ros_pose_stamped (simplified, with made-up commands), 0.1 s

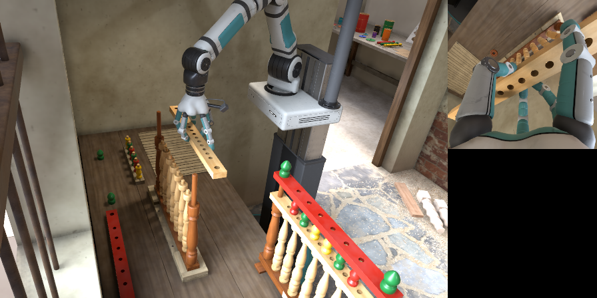R 544 257 405, 2 2 -100, 100 -1 2, 38, tips 0 -29 146, 92 -32 143, 13 22 146, -13 22 145, -91 -32 144. Base. Camera 890 1251 1004, -36 -77 -52, -92 38 7
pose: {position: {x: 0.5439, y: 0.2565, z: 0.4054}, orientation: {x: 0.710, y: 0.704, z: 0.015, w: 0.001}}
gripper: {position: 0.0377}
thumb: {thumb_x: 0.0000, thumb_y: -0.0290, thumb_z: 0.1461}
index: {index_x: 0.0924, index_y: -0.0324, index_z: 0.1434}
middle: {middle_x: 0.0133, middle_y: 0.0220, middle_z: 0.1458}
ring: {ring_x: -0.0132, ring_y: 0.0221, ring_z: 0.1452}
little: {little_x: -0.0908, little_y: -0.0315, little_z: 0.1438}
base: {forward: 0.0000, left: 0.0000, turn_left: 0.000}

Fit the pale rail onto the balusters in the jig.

pose: {position: {x: 0.5823, y: 0.2484, z: 0.4352}, orientation: {x: 0.707, y: 0.707, z: 0.001, w: -0.006}}
gripper: {position: 0.0223}
thumb: {thumb_x: 0.0000, thumb_y: 0.0049, thumb_z: 0.1248}
index: {index_x: 0.0898, index_y: -0.0295, index_z: 0.1451}
middle: {middle_x: 0.0128, middle_y: -0.0075, middle_z: 0.1313}
ring: {ring_x: -0.0132, ring_y: -0.0048, ring_z: 0.1322}
little: {little_x: -0.0898, little_y: -0.0297, little_z: 0.1448}
